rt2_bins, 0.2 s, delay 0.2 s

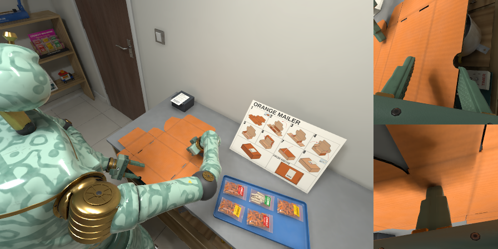R 568 -128 838, 0 58 -81, -100 1 1, 0. L 300 -26 848, 61 -61 -51, -64 0 -77, 57. Base. Camera 62 -488 1657, 56 43 -71, 62 -78 2

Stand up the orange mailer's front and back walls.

0 128 128 128 128 128 128 255 128 128 129 128 128 128 125 128 128 128
